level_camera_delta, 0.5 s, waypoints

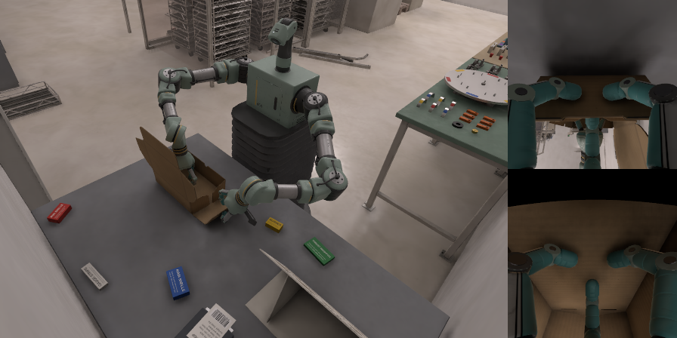R -236 971 980, 13 98 -15, 96 -9 27, 39, tips 0 -28 132, 24 14 132, -24 14 133. L -58 918 793, -40 83 39, -32 27 -91, 29, tips 0 23 132, 20 -12 133, -19 -11 133. Base. Camera 976, 3 67 74, 100 -5 0

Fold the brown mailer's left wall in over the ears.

R501512502500499499511t500495503i511502506m500500500 L497500500500500500501t500500501i499501499m500499500 B500500500
